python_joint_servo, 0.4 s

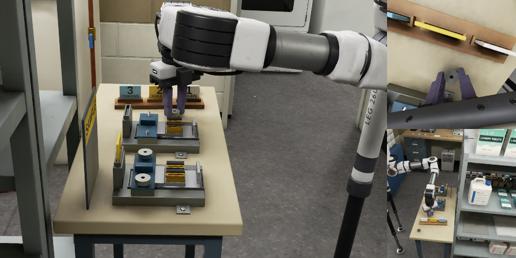R joints 1 100 97 110 83 80 -34, 509 -388 19, -1 0 -100, -97 -26 1, 25. Torso joints 623. Base. Camera 892 637 511, -35 -83 -44, -93 37 5
arm.servo_j([0.015, 1.737, 1.690, 1.912, 1.446, 1.401, -0.596])
arm.gripper.move(0.025)
torso.move(0.623)
base.move(0.000, 0.000, 0.000)

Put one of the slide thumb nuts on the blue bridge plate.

arm.servo_j([-0.034, 1.794, 1.652, 1.910, 1.382, 1.417, -0.895])
arm.gripper.move(0.014)
